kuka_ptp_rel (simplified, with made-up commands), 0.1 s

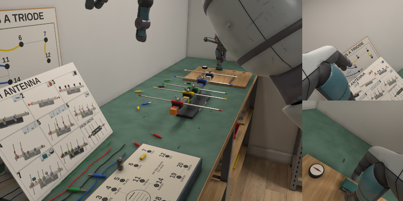R joints 63 63 -50 72 33 -86 98, 691 -757 51, 0 -3 -100, 0 -100 3, 20, tips 21 30 153, 22 86 155, 9 54 93. L joints 34 58 28 114 69 -78 1, 626 547 452, 42 -7 -91, -89 16 -42, 119, tips 21 14 152, 30 -130 154, 6 -130 154. Torso joints 509. Base. Camera 286 1056 498, 42 -83 -37, -89 -45 0

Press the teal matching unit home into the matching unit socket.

R: PTP_REL {A1 -0.09, A2 -0.27, A3 -0.02, A4 -0.44, A5 -0.16, A6 0.29, A7 -0.02}
L: PTP_REL {A1 0.05, A2 0.02, A3 -0.10, A4 -0.05, A5 -0.02, A6 0.04, A7 0.00}
